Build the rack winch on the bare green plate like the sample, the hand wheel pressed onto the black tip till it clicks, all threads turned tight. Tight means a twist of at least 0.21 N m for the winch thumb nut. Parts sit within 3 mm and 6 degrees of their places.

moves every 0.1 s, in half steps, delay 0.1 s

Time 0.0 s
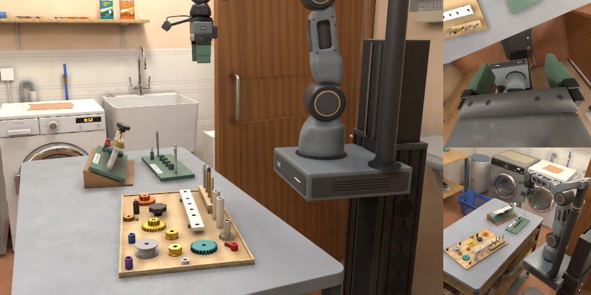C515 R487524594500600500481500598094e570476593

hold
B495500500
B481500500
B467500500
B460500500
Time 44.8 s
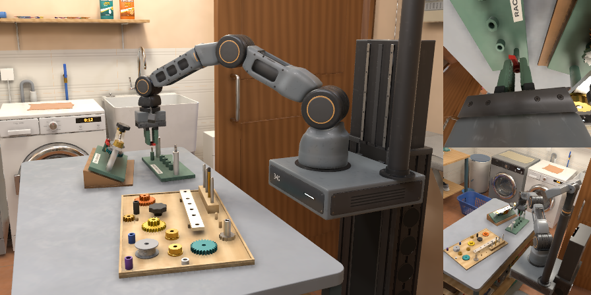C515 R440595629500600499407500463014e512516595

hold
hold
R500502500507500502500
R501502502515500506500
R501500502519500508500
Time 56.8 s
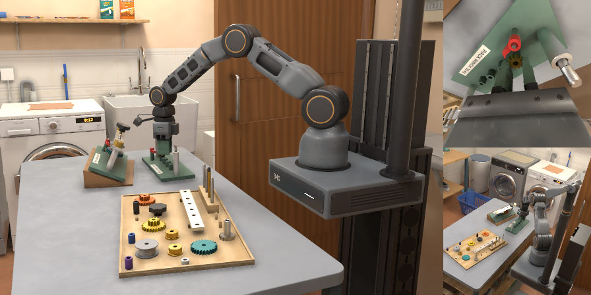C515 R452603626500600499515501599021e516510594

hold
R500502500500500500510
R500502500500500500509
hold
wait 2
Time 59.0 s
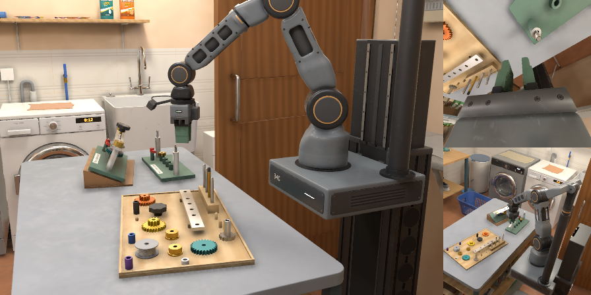C515 R476581568500600500515500599020e543482566

R539494399
R539494401
R540496400
R539496401
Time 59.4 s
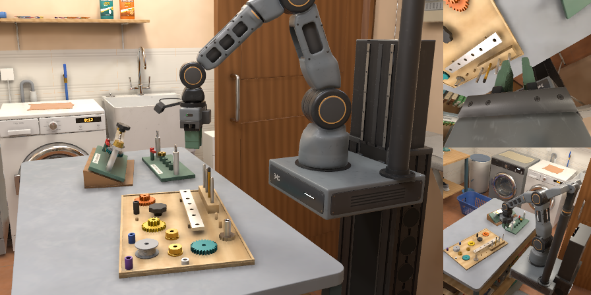C515 R484580549500600500515500599020e550479560

R539496399
R535500409
R530506423
R521512447
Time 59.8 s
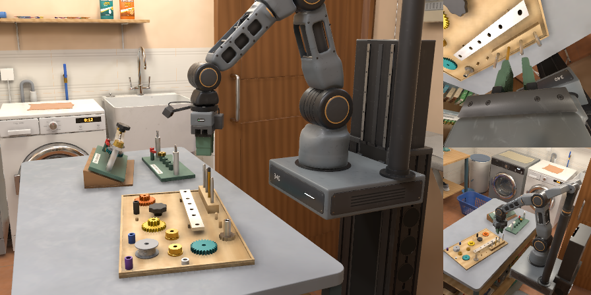C515 R492580530500600500515500599020e554479556

R511516472
R503514488
hold
R500502500
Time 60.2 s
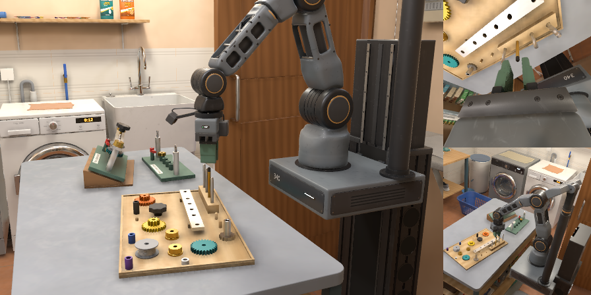C515 R494583526500600500515500599020e552479554

hold
hold
R498512501
R500524503
R500536503
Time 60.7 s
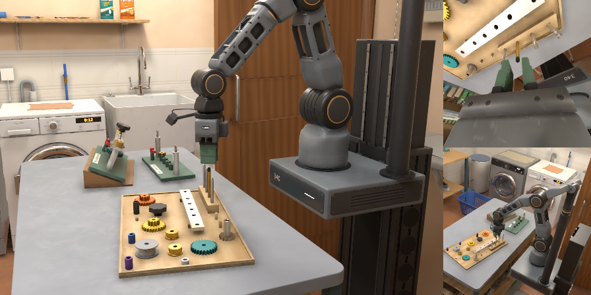C515 R494585526500600500515500599020e551480553

R500542503
R500536500
R500522500
hold
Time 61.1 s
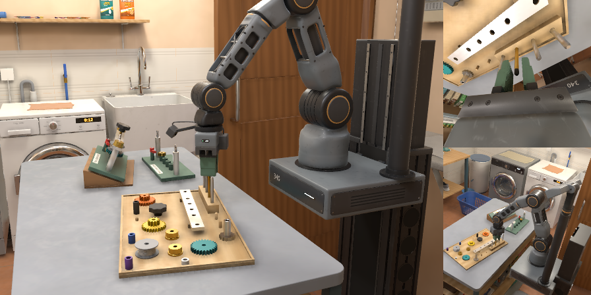C515 R494592527501600500515500599020e546482551

R500502500
R500500500498500501480
hold
hold
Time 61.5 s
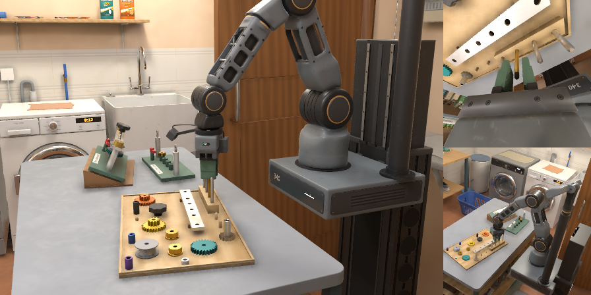C515 R494593527500600499515501599019e546482551

hold
hold
hold
R500496500
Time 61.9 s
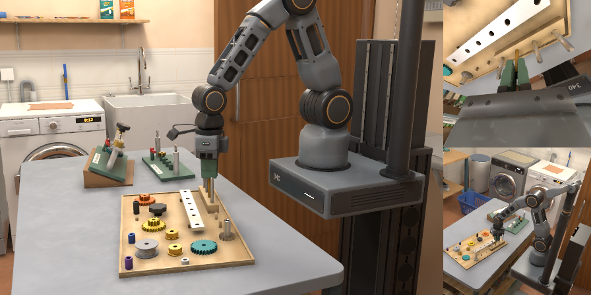C515 R494593527500600499515501599007e546482551

R500476500
R500450500
R498422501
R496406505502502499500
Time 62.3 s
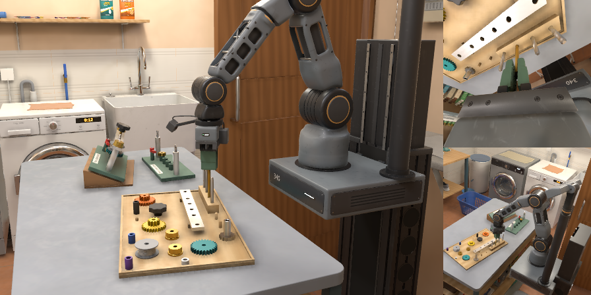C515 R493580527500600499515501599007e553479555

R489408526
R480418550
R469438573
R462458586
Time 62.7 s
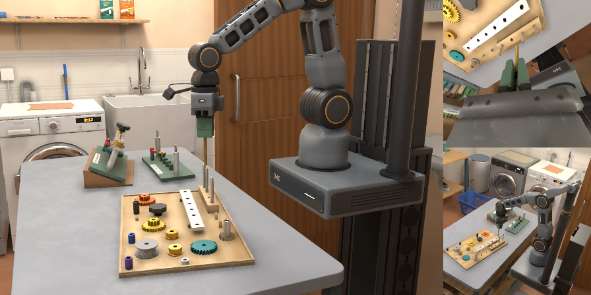C515 R490565537500600499515501599007e561477560

R458476594
R457488597
R459496595
R457500597
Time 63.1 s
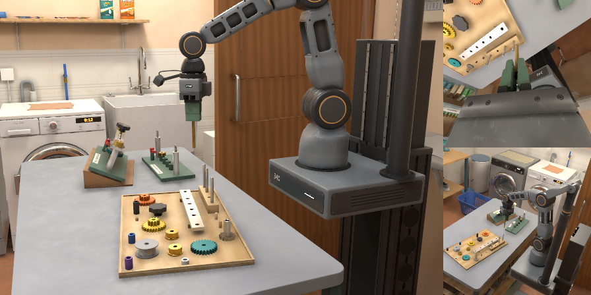C515 R479561560500600499515501599007e557477563

R457502597
R458504598
R458504598
R457504599501498502500
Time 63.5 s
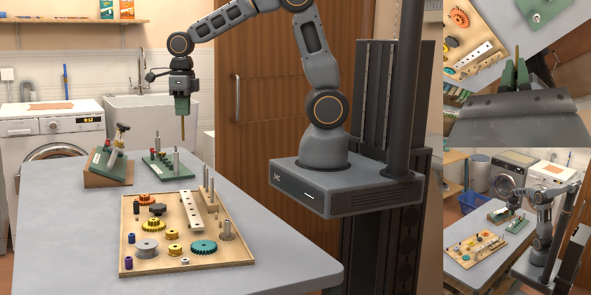C515 R471561578500600499515501599007e548480568

R456504598
R457506597
R457510597
R457512597
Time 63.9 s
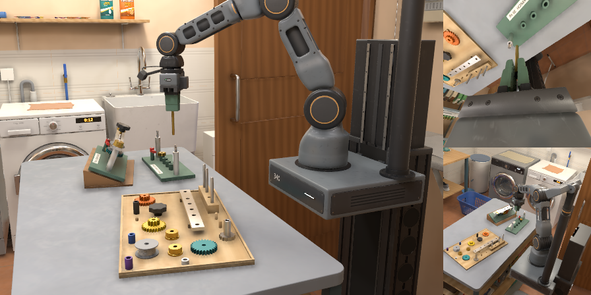C515 R462561600500600499514501599007e538485576

R459520595
R459530593
R462546586
R468560574
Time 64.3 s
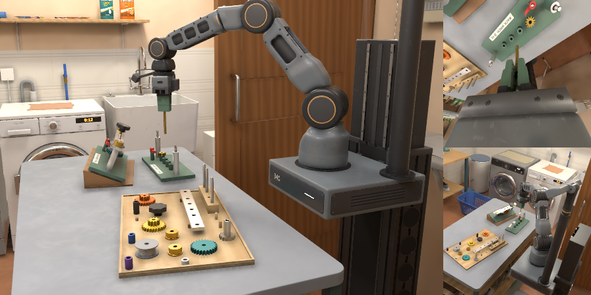C515 R452569622500600499515501599007e527495586

R477568549
R488566524
R495548506
R498528501
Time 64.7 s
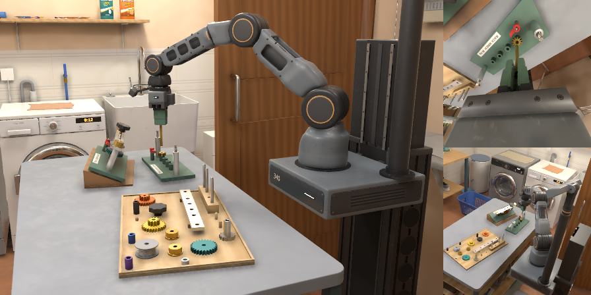C515 R450581627500600499514501599007e521503591

R500514500
hold
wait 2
R500502500
R502508499502500499500
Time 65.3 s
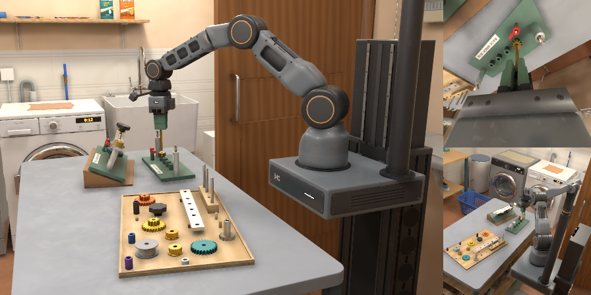C515 R450582627500600499514501599007e520503592

R502512499
R500514497
R502518499
R500522500
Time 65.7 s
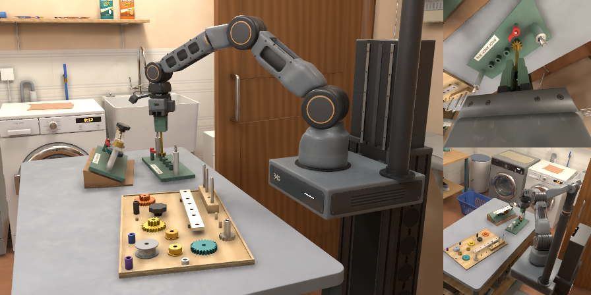C515 R450585627500600500514500599007e520504592

R500520500
R500516500
R500516500
R500516500
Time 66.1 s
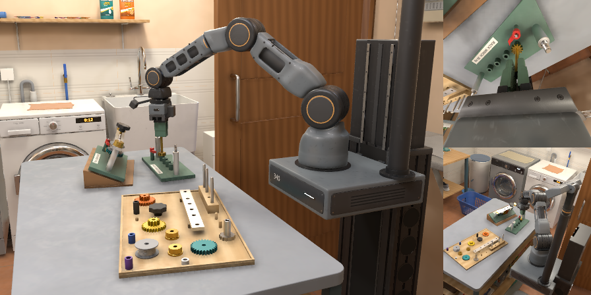C515 R450589627500600500514500599007e519506592

R500510500
R500506500
hold
hold
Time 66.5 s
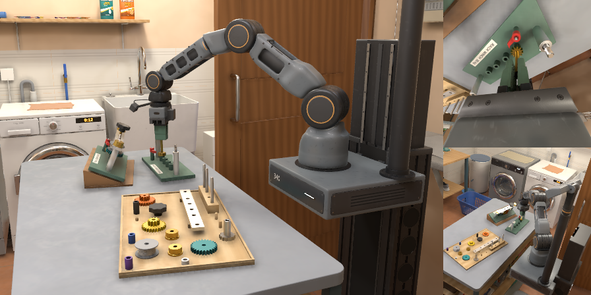C515 R450591627500600500514500599007e518506592

R500502500499500498510
R500502500500500500508
hold
hold
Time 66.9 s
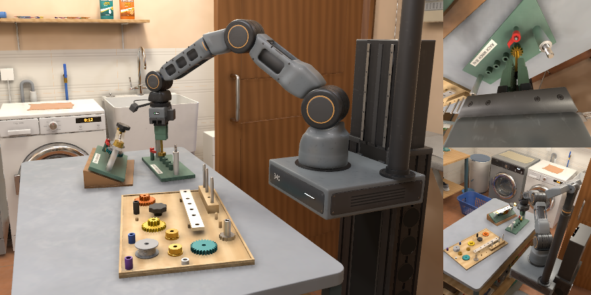C515 R450591627500600500514500599015e518506592

R500496500
R500476500
R502454496
R508438481
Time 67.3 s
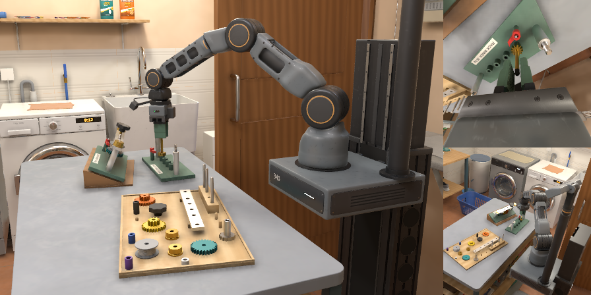C515 R450586627500600500514500599015e520504592

R517434462
R529454439
R541480417499500498505
R545498409
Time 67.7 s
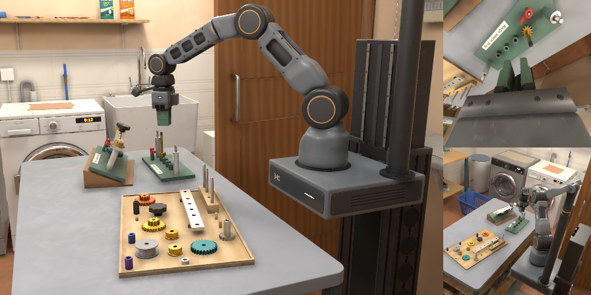C515 R456576614500600500514500599015e528494584

R545506409
R545510409
R543508411
R543508411
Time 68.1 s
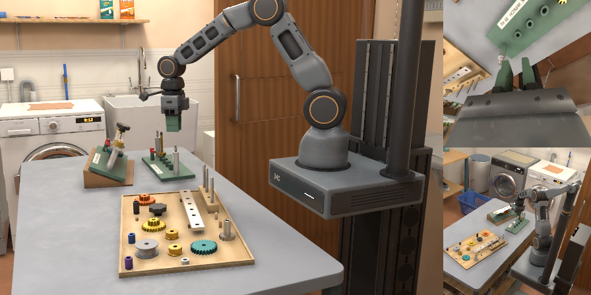C515 R467578591500600500515500599020e536486575

R543510411
R545510409498500501500
R545508409
R544508408
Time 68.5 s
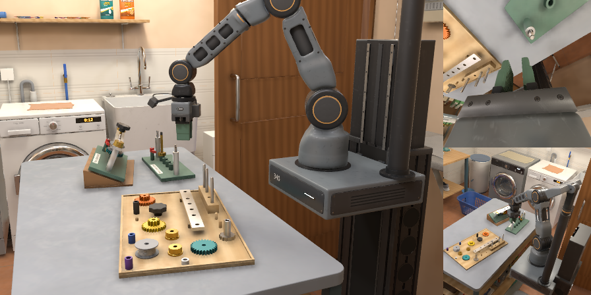C515 R476580574500600500515500599020e544481567

R544508408
R543508411
R543510413
R534516428
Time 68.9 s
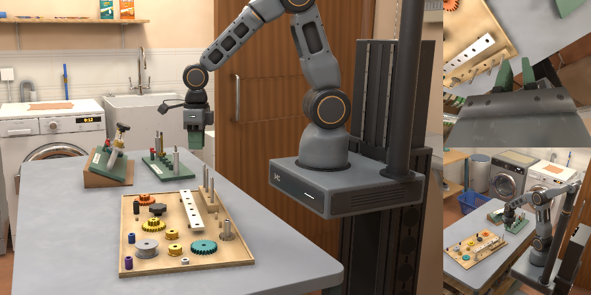C515 R487583552500600500515500599020e551479562

R524520445
R515520469
R505516486
R500508497
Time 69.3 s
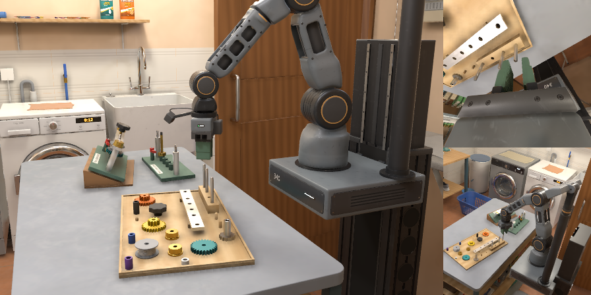C515 R490586546500600500515500599020e550479559

R500502500
hold
hold
R497512500
R497524500
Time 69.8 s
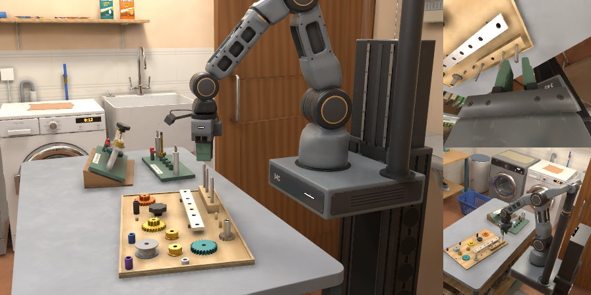C515 R490588546500600500515500599020e549480559

R499530498
R500530500
R500526500
R500518500
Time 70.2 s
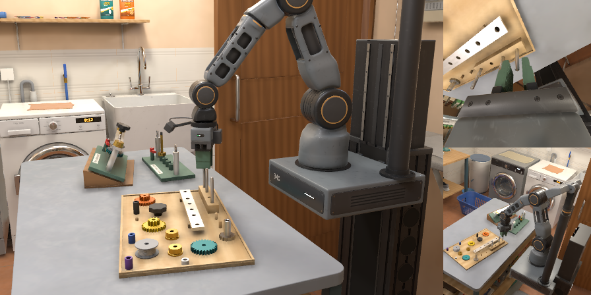C515 R489594546500600500515500599020e544482558

R500510500
hold
hold
R500500500500500500480
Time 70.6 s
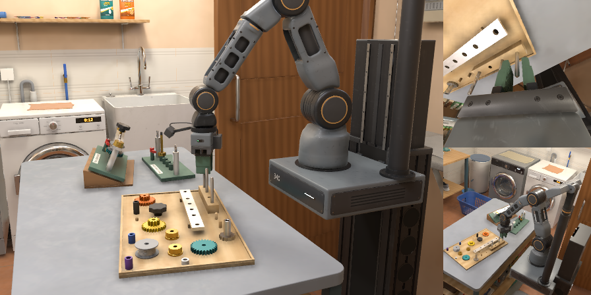C515 R489596546500600500515500599020e543482558

hold
hold
hold
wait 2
R500494500
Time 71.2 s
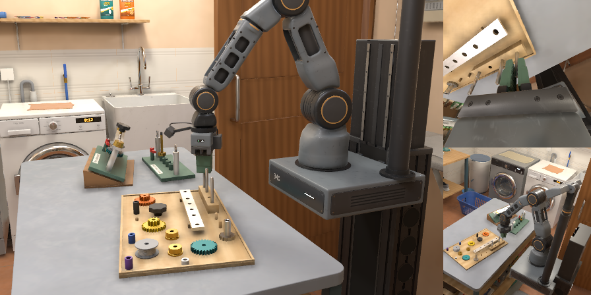C515 R490596546500600500515500599007e543482558

R500472500
R500446500
R500418503
R494402509
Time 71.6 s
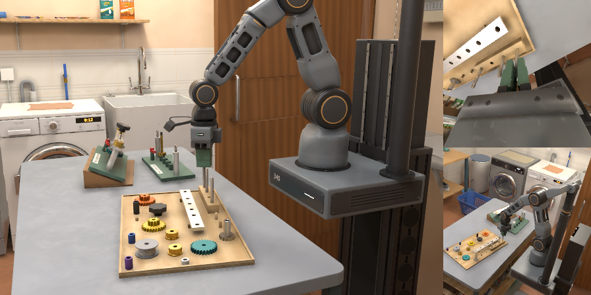C515 R490587546500600500515500599007e551479560

R484406532
R472422556
R460444577
R455466591
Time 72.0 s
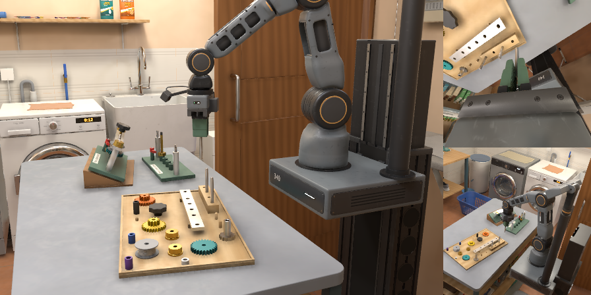C515 R485568555500600499515501599007e558477563

R451484599
R451494599
R451502599
R450506600
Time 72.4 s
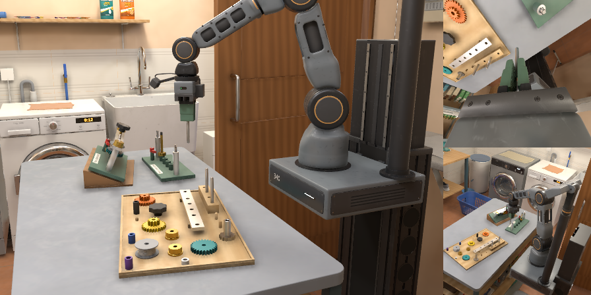C515 R475564576500600499515501599007e549480568

R450510600
R450514600
R451522599
R452532596
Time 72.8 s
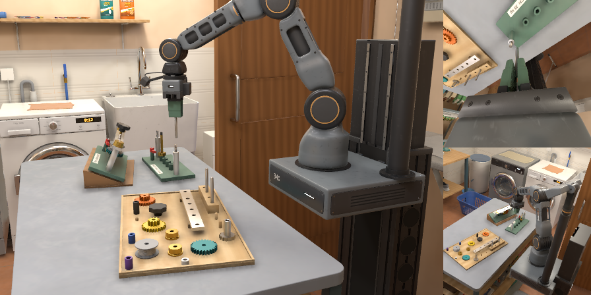C515 R462567600500600499515501599007e536486577

R456546588
R460562577
R472570553
R486570528
